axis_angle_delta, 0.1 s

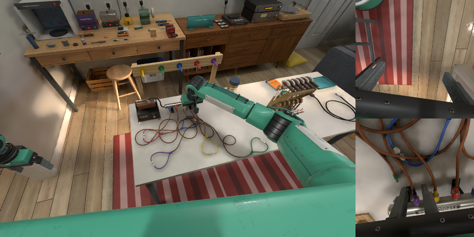R 702 -132 47, 25 5 -97, -16 99 1, 26. L 406 562 76, 0 0 -100, 0 100 0, 110. Base. Head -6 52. Camera 129 -5 691, 61 -6 -79, -10 -99 0

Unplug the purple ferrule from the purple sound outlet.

right position: 0.0 0.0 0.0; gripper: 0.0
left rotation: 0.68 -0.73 0.05 0.1
base: 0.0 0.0 0.0
head: 0.1 0.1
